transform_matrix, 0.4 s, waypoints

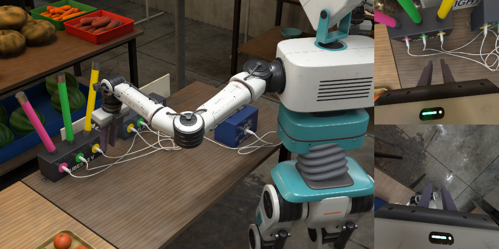R 450 -281 232, 0 0 -100, -35 -94 0, 30. L 131 724 129, 16 15 -97, 66 -75 -1, 27. Base. Camera -1239 670 1068, 83 -14 -54, -16 -99 0
right matrix: 0.938 -0.347 -0.002 0.450 -0.347 -0.938 0.002 -0.281 -0.003 -0.001 -1.000 0.232; gripper: 0.030
left matrix: 0.735 0.658 0.163 0.131 0.640 -0.753 0.151 0.724 0.222 -0.006 -0.975 0.129; gripper: 0.027
base: 0.000 0.000 0.000

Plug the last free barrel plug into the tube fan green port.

right matrix: 0.938 -0.347 -0.002 0.451 -0.347 -0.938 0.003 -0.281 -0.003 -0.002 -1.000 0.232
left matrix: 0.736 0.658 0.160 0.102 0.643 -0.753 0.136 0.640 0.210 0.003 -0.978 0.169; gripper: 0.030
